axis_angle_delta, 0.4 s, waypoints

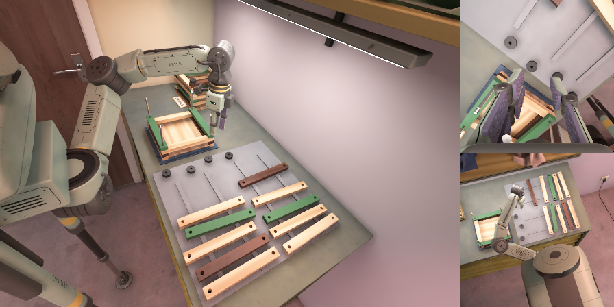R 654 84 214, -1 0 -100, -77 -63 0, 37. Base. Camera 357 -448 674, 41 59 -69, 87 -49 10

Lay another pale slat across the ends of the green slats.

position: 7.8 -11.3 -5.8; rotation: 0.00 -0.01 1.00 20.9
base: 0.0 0.0 0.0
